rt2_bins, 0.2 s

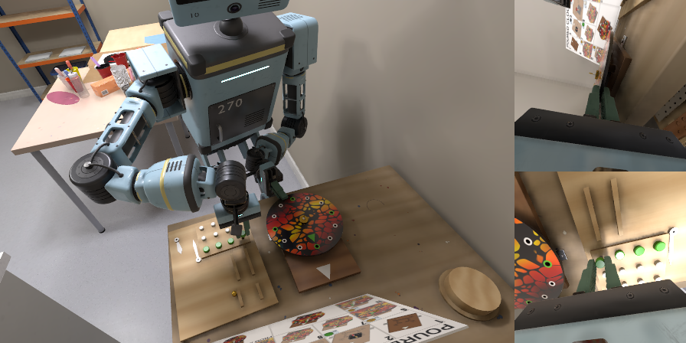R 461 -222 48, 1 0 -100, -22 -98 -1, 17. L 413 -47 34, 100 -8 0, 0 -1 -100, 6. Base. Camera 873 -361 685, -65 33 -69, 51 85 -8

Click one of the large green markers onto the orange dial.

0 142 143 145 128 128 127 237 128 128 128 128 128 128 255 128 128 128
